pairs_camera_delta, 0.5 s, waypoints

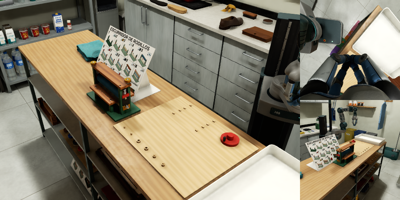R 524 0 1069, 1 82 57, -87 28 -40, 3, tips 0 -11 159, 9 0 159, 0 11 159, -9 0 159. Base. Camera 875, 0 -83 -56

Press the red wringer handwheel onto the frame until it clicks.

position x=+0 y=+0 z=+0 grip=-3 thumb thumb_x=+0 thumb_y=+12 thumb_z=-7 index index_x=-16 index_y=+0 index_z=-9 middle middle_x=+0 middle_y=-14 middle_z=-8 ring ring_x=+15 ring_y=+0 ring_z=-9 | base forward=+46 left=-7 turn_left=-16.4
